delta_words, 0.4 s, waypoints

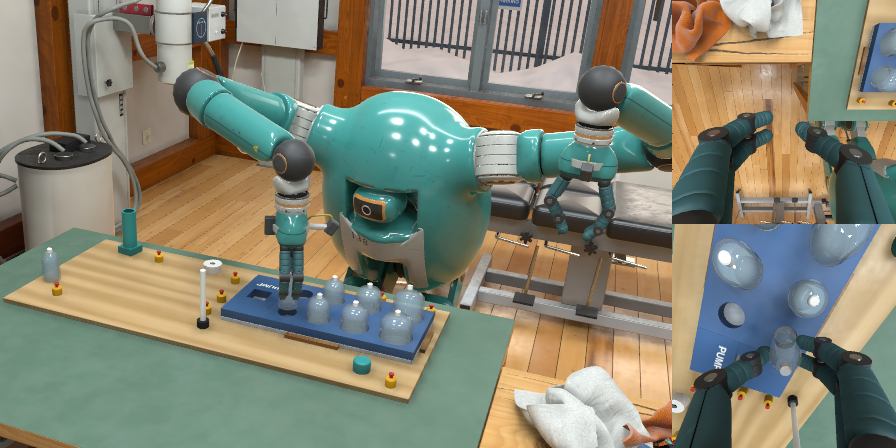R -49 606 1236, 0 100 -1, 13 -1 -99, 25, tips 0 -21 145, 12 21 146, -12 20 146. L 430 447 1192, 0 100 -1, -92 0 39, 24, tips 0 21 146, 12 -20 147, -12 -20 147. Base. Camera 690, 2 36 93, 100 -6 0

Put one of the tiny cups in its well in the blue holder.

R down 12 near 1 tipright 1 close 15t500511496i500490497m500491498 L right 0 open 1t500500500i500500500m500500500 B500500500
